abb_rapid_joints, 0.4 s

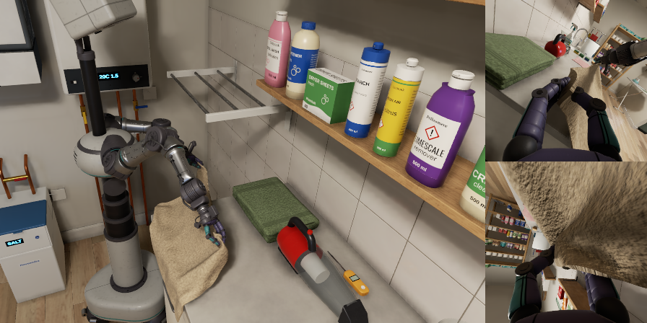R joints 141 28 -68 80 70 -8 -152, 227 -663 135, 20 -82 -54, 88 39 -27, 1, tips 0 -13 95, 8 -3 94, -8 1 97. L joints 84 -10 95 87 15 25 3, 302 -269 141, 29 -96 -7, -86 -29 41, 0, tips 0 5 97, 8 0 97, -8 -4 99. Torso joints 275. Camera -66 -1328 843, 40 76 -51, 90 -43 6
T_ROB_R: MoveAbsJ [141.0,27.9,-68.2,80.0,69.9,-8.3,-151.9], vmax, fine, tool0;
T_ROB_R: g_MoveTo 0.6;
T_ROB_R: Set_thumb [0.0,-13.0,95.1];
T_ROB_R: Set_index [7.6,-2.8,93.6];
T_ROB_R: Set_middle [-7.6,0.6,97.0];
T_ROB_L: MoveAbsJ [83.8,-10.1,94.9,86.6,15.2,24.7,2.6], vmax, fine, tool0;
T_ROB_L: g_MoveTo 0.0;
T_ROB_L: Set_thumb [0.0,5.0,97.0];
T_ROB_L: Set_index [7.6,0.4,96.7];
T_ROB_L: Set_middle [-7.6,-4.2,98.8];
Set_torso [274.8];

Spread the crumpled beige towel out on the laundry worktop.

T_ROB_R: MoveAbsJ [136.6,38.8,-50.4,68.0,55.3,0.3,-152.8], vmax, fine, tool0;
T_ROB_R: g_MoveTo 0.0;
T_ROB_R: Set_thumb [0.0,5.3,85.6];
T_ROB_R: Set_index [7.6,-14.5,87.5];
T_ROB_R: Set_middle [-7.6,-15.3,87.0];
T_ROB_L: MoveAbsJ [70.7,-13.3,97.6,76.0,5.9,23.9,5.2], vmax, fine, tool0;
T_ROB_L: Set_thumb [0.0,-18.0,81.0];
T_ROB_L: Set_index [7.6,16.3,86.8];
T_ROB_L: Set_middle [-7.6,16.6,86.1];
